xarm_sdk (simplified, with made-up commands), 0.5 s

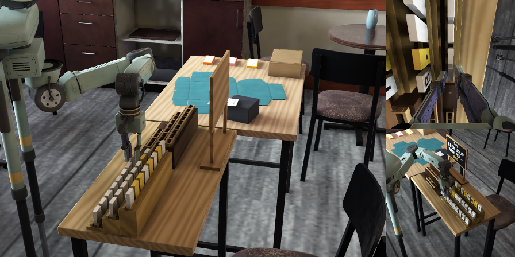R 501 -267 72, 0 0 -100, -91 40 0, 18. Base. Camera 438 -1716 852, 16 89 -43, 98 -18 0
arm.set_servo_cartesian([501.1, -267.2, 71.9, 180.0, 0.0, -113.8])
arm.set_gripper_position(128)
base.move(0.0, 0.0, 0.0)

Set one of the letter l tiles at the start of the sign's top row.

arm.set_servo_cartesian([501.9, -266.5, 56.8, 179.9, -0.1, -113.9])
